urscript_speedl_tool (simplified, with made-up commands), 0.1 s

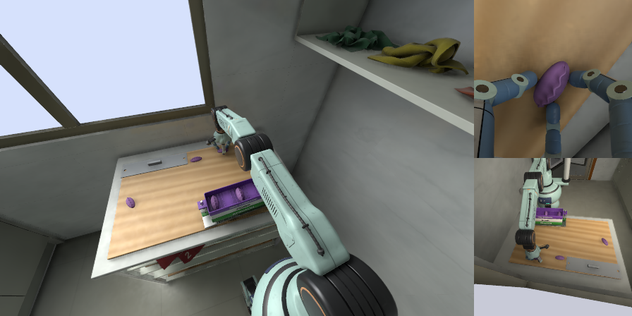R -85 703 677, -2 100 5, -21 -6 98, 42, tips 0 -29 147, 25 14 147, -25 15 146. Base. Camera 1552, 0 76 65, 100 0 0

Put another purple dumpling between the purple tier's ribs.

speedl(in_tool([0.000, 0.000, 0.000, 0.00, 0.00, 0.00]), a=5)
rq_move(198)
set_thumb([0.000, 0.000, 0.000])
set_index([0.000, 0.000, 0.000])
set_middle([0.000, 0.000, 0.000])
set_base([0.000, 0.000, 0.00])
